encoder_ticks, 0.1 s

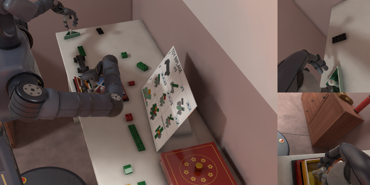R joints 64 -4 -88 74 100 -70 -68, 346 178 73, -4 1 -100, -76 65 3, 7, tips 15 35 124, 24 56 125, 6 57 125, -10 43 56, -22 42 51. L joints -12 66 22 55 74 -48 -15, 380 784 76, 0 0 -100, -87 -50 0, 35, tips 15 -22 124, 24 -72 125, 6 -72 125, -10 -40 66, -21 -39 59. Torso joints 699. Camera 108 -1206 1304, 25 70 -67, 94 -33 1
2772,1998,1041,2887,3186,1256,1270,7,15,35,124,24,56,125,6,57,125,-10,43,56,-22,42,51,1914,2802,2302,2673,2896,1500,1878,35,15,-22,124,24,-72,125,6,-72,125,-10,-40,66,-21,-39,59,699

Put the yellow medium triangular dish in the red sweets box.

2766,1996,1038,2882,3182,1260,1265,0,15,48,120,23,52,124,6,50,122,-10,43,56,-21,41,51,1915,2801,2302,2672,2896,1500,1877,35,15,-22,124,24,-71,125,6,-71,125,-10,-40,66,-21,-39,59,699
